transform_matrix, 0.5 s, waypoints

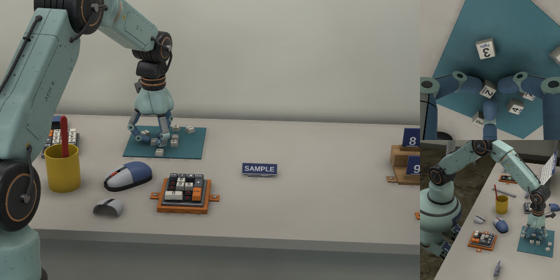R 531 -165 808, 0 0 -100, 9 -100 0, 24, tips 0 -20 133, 17 10 133, -17 10 133. Base. Camera -994 -470 1592, 89 10 -45, 11 -99 0
matrix: 0.996 0.087 -0.004 0.531 0.087 -0.996 0.000 -0.165 -0.004 0.000 -1.000 0.808; gripper: 0.024; thumb: 0.000 -0.020 0.133; index: 0.017 0.010 0.133; middle: -0.017 0.010 0.133
base: 0.000 0.000 0.000

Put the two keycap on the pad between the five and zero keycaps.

matrix: 0.996 0.087 -0.004 0.530 0.087 -0.996 0.000 -0.165 -0.004 0.000 -1.000 0.808; gripper: 0.013; thumb: 0.000 -0.016 0.132; index: 0.012 0.007 0.132; middle: -0.013 0.007 0.133
